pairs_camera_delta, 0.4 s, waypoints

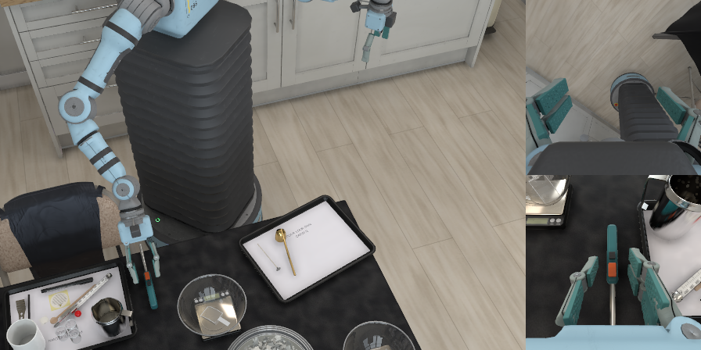R -310 258 1681, 20 97 11, -96 22 -18, 45. L 331 -379 1905, 0 65 76, -46 68 -57, 120. Camera 1490, 0 -65 -76

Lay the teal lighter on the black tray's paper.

R: position x=+1 y=+9 z=+9 rotation rx=+0.2 ry=-0.7 rz=-0.3 grip=-7 | L: position x=+1 y=+0 z=+1 rotation rx=+0.0 ry=-0.1 rz=+0.0
